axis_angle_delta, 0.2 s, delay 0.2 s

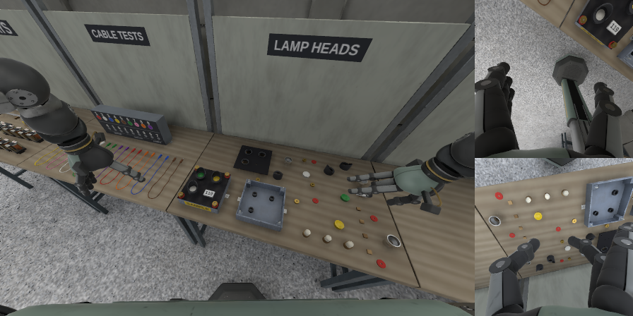R 377 -450 362, 12 13 -99, 34 93 16, 44, tips 0 -32 145, 23 98 133, 0 30 147, -23 98 133. L 424 380 391, -1 0 -100, 17 -98 0, 126, tips 0 76 145, 23 -74 147, 0 -74 147, -23 -74 147. Base. Camera 133 -2 802, 69 -1 -72, -1 -100 0

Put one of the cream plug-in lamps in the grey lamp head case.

right position: -0.6 2.7 -6.3; rotation: 0.61 -0.04 0.79 7.8; gripper: 4.5; thumb: 0.0 0.0 0.0; index: 0.0 0.5 -0.4; middle: 0.0 0.0 0.0; ring: 0.0 0.5 -0.4
left position: 0.0 0.0 0.0
base: 0.0 0.0 0.0
